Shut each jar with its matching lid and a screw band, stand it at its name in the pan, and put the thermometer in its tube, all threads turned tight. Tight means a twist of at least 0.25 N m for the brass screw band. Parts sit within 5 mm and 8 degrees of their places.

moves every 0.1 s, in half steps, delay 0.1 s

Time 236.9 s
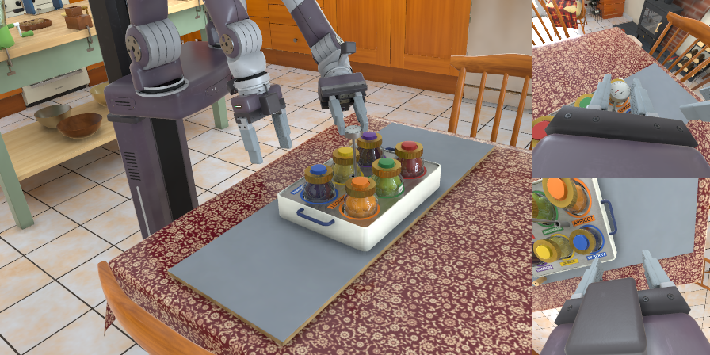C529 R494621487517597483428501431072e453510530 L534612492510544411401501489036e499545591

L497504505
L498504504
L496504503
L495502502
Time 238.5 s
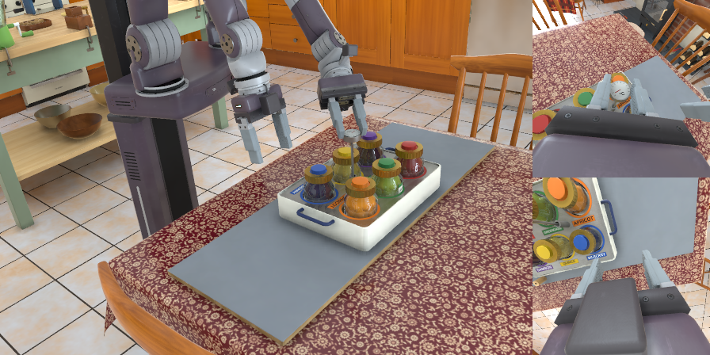C529 R494621487517597483428501431072e453510530 L534614492509553416401499489036e499543589

L497504505508500502500
L497502505508500502500
L497502505506500501500
L497502505
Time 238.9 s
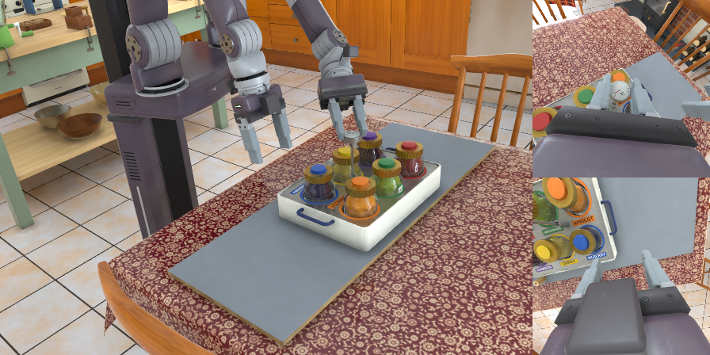C529 R494621487517597483428501431072e453510530 L533616492509557418401500489036e499541588

L497502505
L497502505
L498502504
L498502504
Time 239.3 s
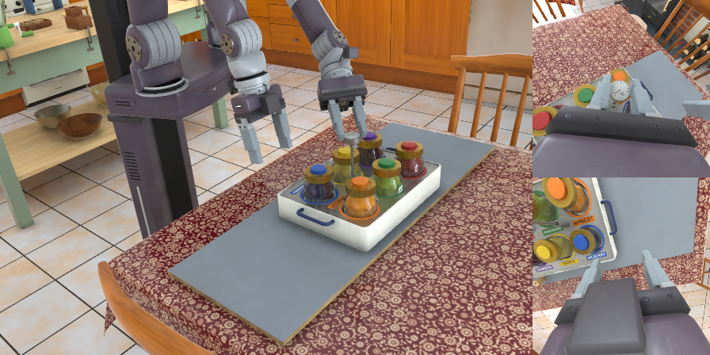C529 R494621488517597483428501431072e453510530 L533617493509557418401500489036e499542588

hold
L498500504
L498502504501498498500
L497502505
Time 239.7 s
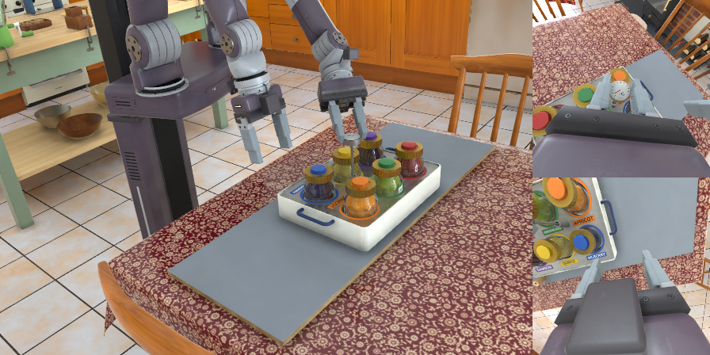C529 R494621487517597483428501431072e453510530 L534617493509557418401500488036e500542588

L498500504
L498502504
L500502504
L499502506
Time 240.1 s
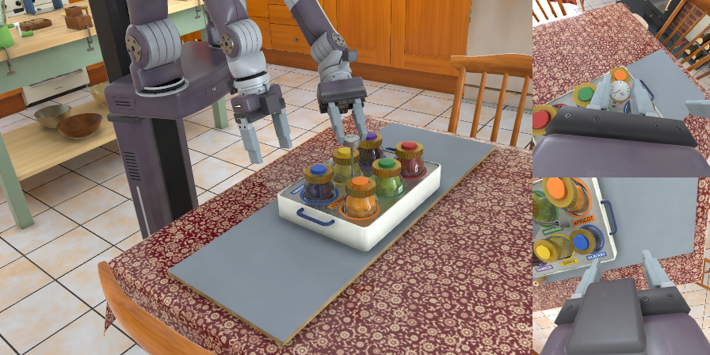C529 R494621488517597483428501431072e453510530 L533618493510557419401500488036e499543588

L497502505499500502500
L498502504
hold
L498500504
